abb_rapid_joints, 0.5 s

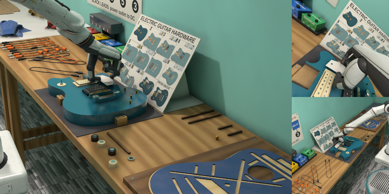R joints -36 12 112 -53 32 58, 587 312 855, 5 0 -100, 99 10 5, 23, tips 24 36 155, 24 97 156, 9 64 89, -14 61 79, -31 59 72. Torso joints 381. Base. Camera 3 -1236 1520, 40 82 -41, 90 -43 2
MoveAbsJ [-35.8,11.9,112.4,-53.1,31.6,57.8], vmax, fine, tool0;
g_MoveTo 23.2;
Set_thumb [24.2,36.0,154.9];
Set_index [23.9,97.0,156.3];
Set_middle [8.9,64.0,89.4];
Set_ring [-14.1,61.1,79.3];
Set_little [-31.1,59.0,71.7];
Set_torso [380.6];
Set_base [0.0,0.0,0.0];

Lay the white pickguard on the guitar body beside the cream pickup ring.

MoveAbsJ [-35.5,11.9,112.4,-52.9,31.3,57.5], vmax, fine, tool0;
g_MoveTo 7.6;
Set_thumb [24.2,42.4,153.1];
Set_index [24.9,91.6,154.1];
Set_middle [8.9,63.4,89.7];
Set_ring [-14.5,60.8,79.4];
Set_little [-30.4,58.7,72.2];
